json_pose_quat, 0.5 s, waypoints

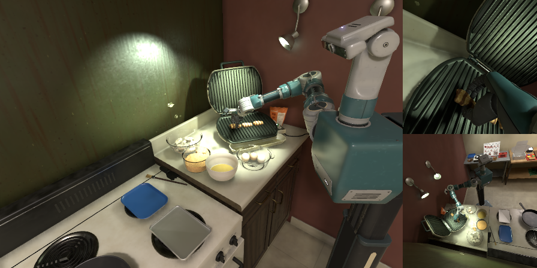R 336 -633 101, 4 -15 -99, 25 -96 15, 21, tips 16 30 123, 24 67 125, 6 65 124, -10 40 62, -21 39 55. Base. Camera 394 557 714, 11 -87 -49, -99 -9 -7
{"arm": {"position": [0.336, -0.633, 0.101], "rotation": [0.075, 0.989, 0.129, 0.009], "gripper": 0.021, "thumb": [0.016, 0.030, 0.123], "index": [0.024, 0.067, 0.125], "middle": [0.006, 0.065, 0.124], "ring": [-0.010, 0.040, 0.062], "little": [-0.021, 0.039, 0.055]}, "base": [0.000, 0.000, 0.000]}

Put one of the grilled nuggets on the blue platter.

{"arm": {"position": [0.334, -0.627, 0.141], "rotation": [0.076, 0.989, 0.129, 0.009], "gripper": 0.005, "thumb": [0.016, 0.038, 0.121], "index": [0.023, 0.061, 0.124], "middle": [0.007, 0.061, 0.124], "ring": [-0.010, 0.041, 0.057], "little": [-0.021, 0.041, 0.052]}}
